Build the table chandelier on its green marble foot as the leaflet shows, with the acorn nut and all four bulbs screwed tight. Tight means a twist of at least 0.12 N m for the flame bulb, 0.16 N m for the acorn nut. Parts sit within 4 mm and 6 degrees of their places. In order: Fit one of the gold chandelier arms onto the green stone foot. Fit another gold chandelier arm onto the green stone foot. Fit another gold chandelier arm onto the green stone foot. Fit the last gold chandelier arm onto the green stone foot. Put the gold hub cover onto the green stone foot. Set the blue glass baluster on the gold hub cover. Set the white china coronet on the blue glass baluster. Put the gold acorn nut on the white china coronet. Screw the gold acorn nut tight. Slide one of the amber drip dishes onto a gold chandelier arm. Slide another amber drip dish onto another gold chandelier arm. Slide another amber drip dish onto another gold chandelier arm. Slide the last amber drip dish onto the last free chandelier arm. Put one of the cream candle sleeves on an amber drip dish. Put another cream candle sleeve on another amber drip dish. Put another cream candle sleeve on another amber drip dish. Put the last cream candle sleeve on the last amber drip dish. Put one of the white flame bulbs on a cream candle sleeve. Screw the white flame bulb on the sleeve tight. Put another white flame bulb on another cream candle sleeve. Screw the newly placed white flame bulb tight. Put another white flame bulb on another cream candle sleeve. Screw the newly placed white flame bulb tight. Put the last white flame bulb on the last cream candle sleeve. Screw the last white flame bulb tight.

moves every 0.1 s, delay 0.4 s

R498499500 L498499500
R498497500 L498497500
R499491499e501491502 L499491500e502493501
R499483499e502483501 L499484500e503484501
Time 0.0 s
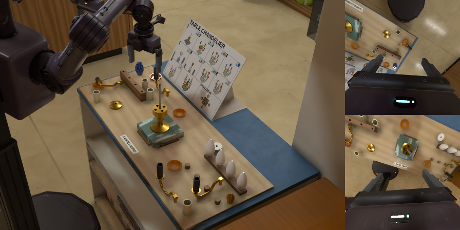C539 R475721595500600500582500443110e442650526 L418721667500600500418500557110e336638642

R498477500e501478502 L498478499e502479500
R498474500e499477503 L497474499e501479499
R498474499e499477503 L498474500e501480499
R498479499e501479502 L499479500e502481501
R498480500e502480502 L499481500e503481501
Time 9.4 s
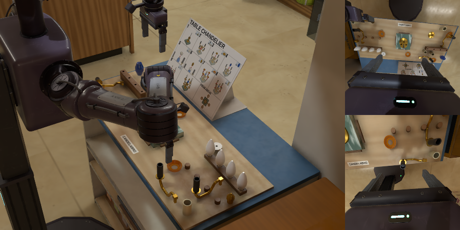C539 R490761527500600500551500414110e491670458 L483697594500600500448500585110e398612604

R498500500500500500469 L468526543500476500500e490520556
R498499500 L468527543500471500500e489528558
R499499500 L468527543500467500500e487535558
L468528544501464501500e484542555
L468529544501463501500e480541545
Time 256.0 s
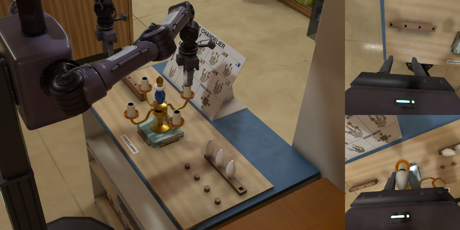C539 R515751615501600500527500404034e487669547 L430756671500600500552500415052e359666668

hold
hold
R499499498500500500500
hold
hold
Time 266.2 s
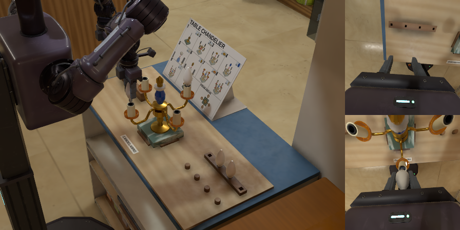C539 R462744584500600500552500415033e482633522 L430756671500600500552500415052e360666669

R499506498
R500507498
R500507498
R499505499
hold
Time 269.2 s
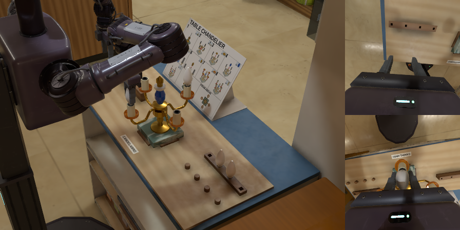C539 R461749583499600502455498589033e496654522 L430756671500600500552500415052e360666669

R499501498500552501500e498498503
R499501498500553501500e500502502
R499501499500552501500e498498503
R499501499500552502500e499499502
R499501499500552502500
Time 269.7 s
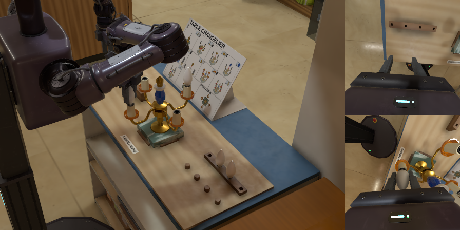C539 R461749583501600502560498580033e496654522 L430756671500600500552500415052e360666669

R499501499500550501500
R499501499500546501500e501503501
R499501499500536501500e497493501
R499501499501524501500
R499501499501512501500
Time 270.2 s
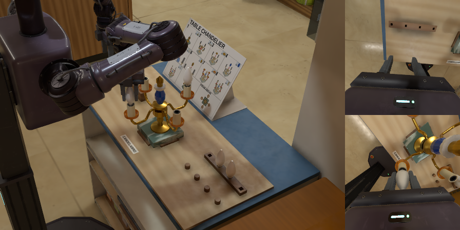C539 R462749583502600501600498491033e496655523 L430756671500600500552500415052e360666669

hold
hold
R500499499500500500500
hold
hold
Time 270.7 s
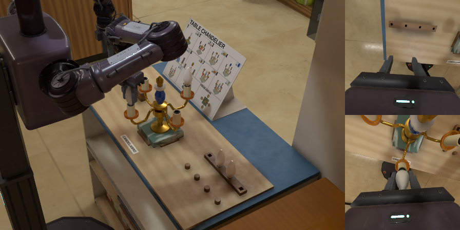C539 R461750583502600500579498438033e496655524 L430756671500600500552500415052e360666669

hold
R499500498501500500515
hold
hold
hold
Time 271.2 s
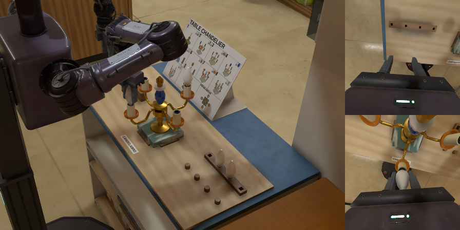C539 R462749584501600499578498437033e496655524 L430756671500600500552500415052e360666669

R500500499500499500500
R500500499500491501500
R499500499500481501500
R500499498501469500500
R499499498501458500500e496491499
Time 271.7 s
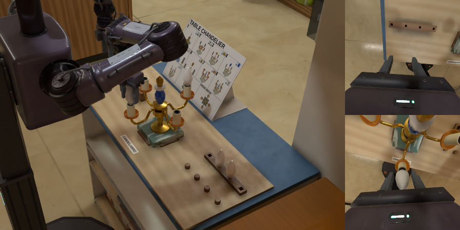C539 R461750583501600500578499437048e496655524 L430756671500600500552500415052e359666669

R499500498501451500500
R499500499501448500500
R500500498500448500500e494489501
R500499498500447499500
R499499498501447500500
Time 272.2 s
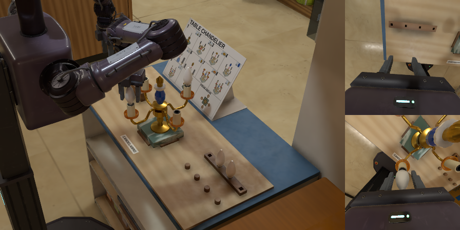C539 R461750584500600501599500488048e495653523 L430756671500600500552500415052e359666669

R499499499501448500500e494489500
R500500499501448500500
R500500498501447500500
R500499498501447500500e492488502
R500499498501448500500
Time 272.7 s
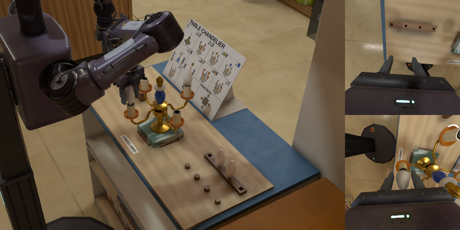C539 R461750583499600502562500578048e493647522 L430756671500600500552500415052e359666669

R499499499501448500500
R499500499501448500500e489488505
R500500499501449500500
R500499499501452500500
R499499498501462500500
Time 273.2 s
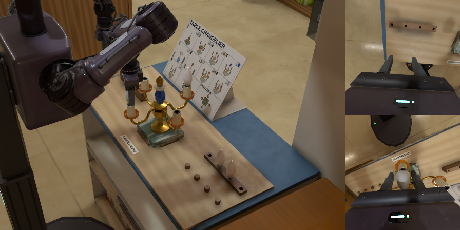C539 R461750583497600501467498594048e488640523 L430756671500600500552500415052e360666669

R500499498501474500500
R500499498500486500500
R499500499500495500500
R499500499
hold
